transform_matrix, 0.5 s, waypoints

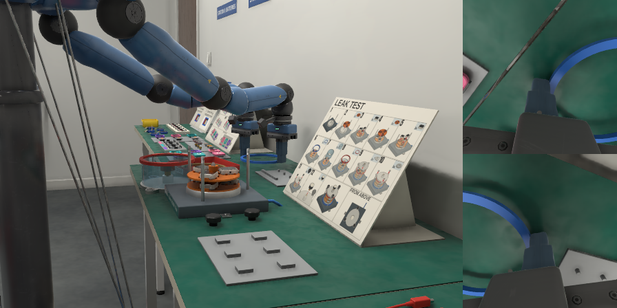R 701 -138 33, 0 -2 -100, 12 -99 2, 0. L 679 36 32, 0 1 -100, 13 -99 -1, 0. Base. Camera -446 -1295 342, 61 77 -18, 78 -62 1
right matrix: 0.992 0.124 -0.001 0.701 0.124 -0.992 -0.018 -0.138 -0.003 0.018 -1.000 0.033; gripper: 0.000
left matrix: 0.991 0.134 -0.004 0.679 0.134 -0.991 0.014 0.036 -0.003 -0.014 -1.000 0.032; gripper: 0.000
base: 0.000 0.000 0.000

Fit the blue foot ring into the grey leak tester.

right matrix: 0.992 0.129 -0.003 0.701 0.129 -0.992 -0.002 -0.131 -0.003 0.001 -1.000 0.039
left matrix: 0.992 0.129 -0.002 0.680 0.129 -0.992 -0.003 0.030 -0.003 0.003 -1.000 0.039
